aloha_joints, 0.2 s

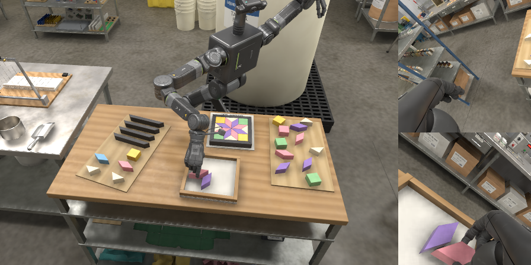R joints 53 89 -47 84 61 -66 53, 436 -669 68, 0 1 -100, 62 -79 -1, 17, tips 15 25 124, 15 69 125, 7 45 63, -10 43 56, -22 42 51. L joints 164 62 -86 106 115 -116 51, 265 288 452, 0 0 -100, -100 0 0, 96, tips 15 12 123, 21 -106 124, 4 -106 125, -13 -107 122, -28 -104 102. Torso joints 238. Base. Camera 1071 -1229 1100, -54 48 -69, 67 74 -1
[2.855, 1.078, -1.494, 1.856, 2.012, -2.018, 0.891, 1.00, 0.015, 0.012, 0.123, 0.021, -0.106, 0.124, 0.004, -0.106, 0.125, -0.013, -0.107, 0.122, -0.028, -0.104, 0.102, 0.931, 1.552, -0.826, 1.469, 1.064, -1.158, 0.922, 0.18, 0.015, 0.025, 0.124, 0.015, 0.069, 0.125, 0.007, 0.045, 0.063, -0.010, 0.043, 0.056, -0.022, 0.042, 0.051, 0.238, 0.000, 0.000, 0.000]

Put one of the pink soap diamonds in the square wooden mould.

[2.855, 1.078, -1.494, 1.856, 2.012, -2.018, 0.891, 1.00, 0.015, 0.012, 0.123, 0.021, -0.106, 0.124, 0.004, -0.106, 0.125, -0.013, -0.107, 0.122, -0.028, -0.104, 0.102, 0.917, 1.547, -0.838, 1.487, 1.043, -1.140, 0.959, 0.02, 0.016, 0.036, 0.121, 0.017, 0.058, 0.122, 0.007, 0.045, 0.063, -0.010, 0.043, 0.055, -0.021, 0.041, 0.052, 0.238, 0.000, 0.000, 0.000]
